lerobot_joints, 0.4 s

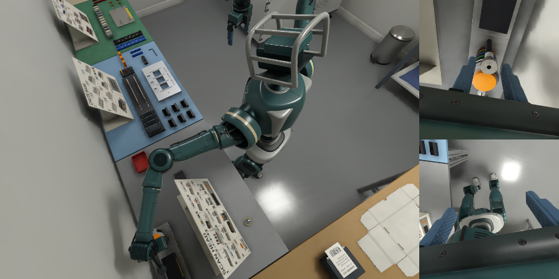R joints 154 35 -111 102 -37 99 -118, 324 -139 1352, 0 0 -100, 0 -100 0, 110. L joints 103 61 94 65 78 79 -148, 25 763 1027, 0 0 -100, 39 92 0, 40. Torso joints 487. Base. Camera -155 575 2004, 32 -31 -90, -76 -65 -5
{"right_j1.pos": 153.6, "right_j2.pos": 35.1, "right_j3.pos": -110.8, "right_j4.pos": 102.2, "right_j5.pos": -37.3, "right_j6.pos": 99.2, "right_j7.pos": -118.3, "right_grip.pos": 100, "left_j1.pos": 102.8, "left_j2.pos": 61.4, "left_j3.pos": 94.0, "left_j4.pos": 64.9, "left_j5.pos": 77.8, "left_j6.pos": 79.1, "left_j7.pos": -147.7, "left_grip.pos": 36, "t1.pos": 486.9, "forward.pos": 0.0, "left.pos": 0.0, "turn_left.pos": 0.0}

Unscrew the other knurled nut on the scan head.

{"right_j1.pos": 153.6, "right_j2.pos": 35.1, "right_j3.pos": -110.8, "right_j4.pos": 102.2, "right_j5.pos": -37.3, "right_j6.pos": 99.2, "right_j7.pos": -118.3, "right_grip.pos": 100, "left_j1.pos": 102.8, "left_j2.pos": 61.3, "left_j3.pos": 94.1, "left_j4.pos": 65.1, "left_j5.pos": 77.8, "left_j6.pos": 79.0, "left_j7.pos": -147.8, "left_grip.pos": 14, "t1.pos": 486.9, "forward.pos": 0.1, "left.pos": -0.1, "turn_left.pos": 0.0}
